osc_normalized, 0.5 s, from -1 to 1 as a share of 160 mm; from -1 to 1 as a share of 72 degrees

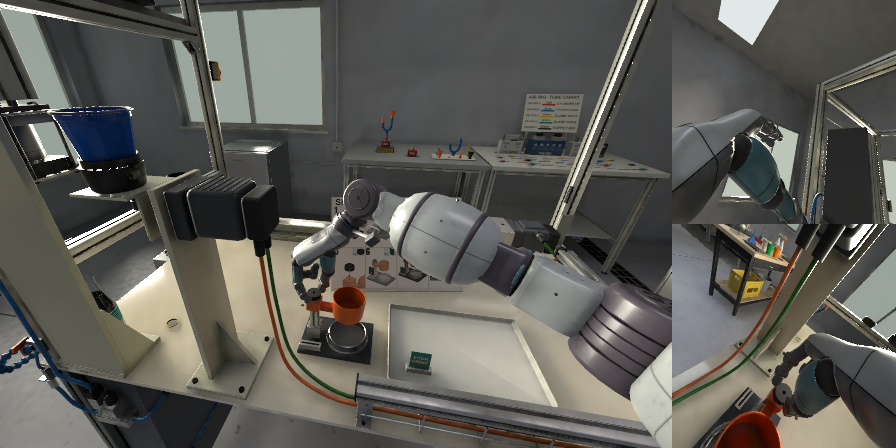R 734 158 156, -1 2 -100, -21 98 2, 3, tips 4 41 154, 40 73 155, 9 55 85. L 294 620 769, 93 27 -25, 0 -68 -73, 119, tips 21 14 152, 30 -130 154, 6 -130 154. Base. Head 10 27. Camera 230 16 600, 88 15 -45, 17 -98 0

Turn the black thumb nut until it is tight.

[0.000, 0.000, 0.000, 0.000, 0.000, 0.000, 1.00, 0.062, -0.015, -0.017, -0.063, 0.027, -0.003, 0.000, 0.000, 0.006, 0.000, 0.000, 0.000, 0.000, 0.000, 0.000, -1.00, 0.000, 0.000, 0.000, 0.000, 0.000, 0.000, 0.000, 0.000, 0.000, 0.000, 0.000, 0.000, 0.000, 0.000]
